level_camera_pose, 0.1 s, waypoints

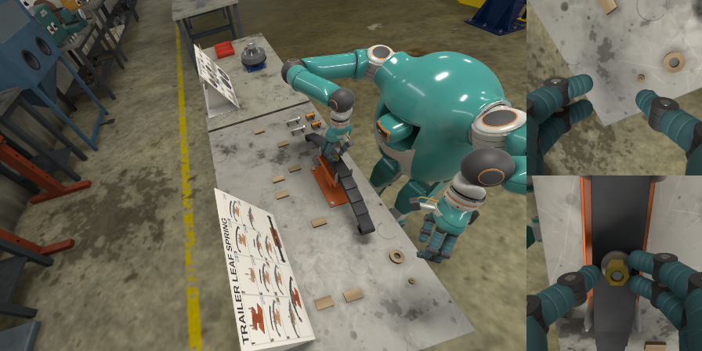R 163 681 623, -1 100 0, -94 -1 -35, 23, tips 0 -20 145, 12 20 146, -12 20 147. L 294 611 229, -21 95 -22, 31 28 91, 35, tips 0 27 146, 12 -25 147, -12 -25 147. Base. Camera 864, -13 77 63, 99 17 0
R541670406499600500406499465023t500500500i500500500m500500500 L574653307479595478531528591035t500500500i500500500m500500500 B500500500

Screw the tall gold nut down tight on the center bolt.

R541670406500600500448500414016t500505500i500495500m500495500 L573653307479595477531528591035t500499500i500501500 B501499500
